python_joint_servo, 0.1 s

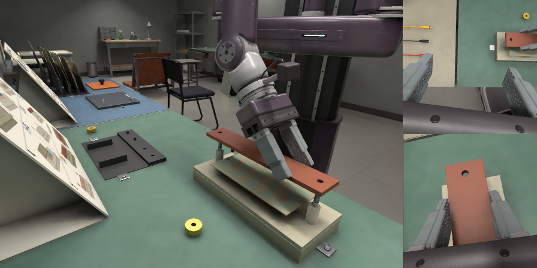R joints -33 30 70 66 125 33 17, 374 135 116, 17 65 -74, 96 -27 -1, 51. L joints 63 -6 35 117 54 46 50, 301 379 352, 53 -23 -82, -40 -92 -1, 94. Torso joints 888. Base. Camera 749 232 324, -73 -56 -39, -62 79 2
right.servo_j([-0.578, 0.521, 1.222, 1.159, 2.178, 0.575, 0.303])
right.gripper.move(0.051)
left.servo_j([1.100, -0.113, 0.620, 2.048, 0.943, 0.794, 0.874])
left.gripper.move(0.094)
torso.move(0.888)
base.move(0.000, 0.000, 0.000)

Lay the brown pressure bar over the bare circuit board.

right.servo_j([-0.587, 0.523, 1.248, 1.138, 2.222, 0.573, 0.269])
right.gripper.move(0.042)
left.servo_j([1.101, -0.112, 0.620, 2.047, 0.943, 0.795, 0.873])
